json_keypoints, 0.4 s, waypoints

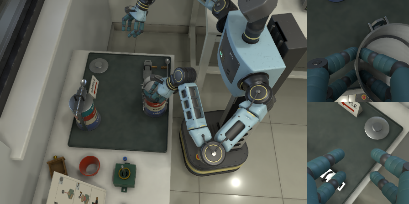R 516 -289 236, 50 27 -82, 47 -88 0, 34, tips 19 -25 131, 19 25 131, -19 25 131, -19 -26 131. L 451 70 199, 52 -18 -83, -34 -94 -1, 0, tips 18 7 129, 19 -5 130, -19 -5 130, -19 8 130. Base. Camera 548 710 1260, -8 -50 -87, -99 15 0
{"right": {"points": [455.7, -321.8, 334.4, 503.1, -265.5, 235.9, 528.6, -313.1, 235.8], "thumb": [18.9, -25.2, 130.6], "index": [18.6, 25.0, 131.1], "middle": [-18.6, 25.3, 130.7], "ring": [-18.6, -25.5, 131.5]}, "left": {"points": [388.1, 92.1, 299.5, 447.2, 60.6, 199.4, 454.1, 79.4, 199.6], "thumb": [18.0, 7.0, 129.1], "index": [18.6, -5.4, 130.2], "middle": [-18.6, -4.8, 130.1], "ring": [-18.6, 7.7, 129.6]}, "base": [0.0, 0.0, 0.000]}

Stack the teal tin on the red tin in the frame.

{"right": {"points": [455.7, -322.0, 334.3, 503.1, -265.8, 235.7, 528.7, -313.4, 235.7], "index": [18.6, 24.7, 131.0], "middle": [-18.6, 25.4, 130.6], "ring": [-18.6, -26.1, 131.5]}, "left": {"points": [387.5, 92.6, 265.7, 446.4, 60.6, 165.6, 453.5, 79.9, 165.8], "thumb": [18.2, -17.5, 112.5], "index": [18.6, 31.4, 98.4], "middle": [-18.6, 32.0, 98.3], "ring": [-18.6, -29.1, 100.6]}, "base": [0.0, 0.1, 0.000]}
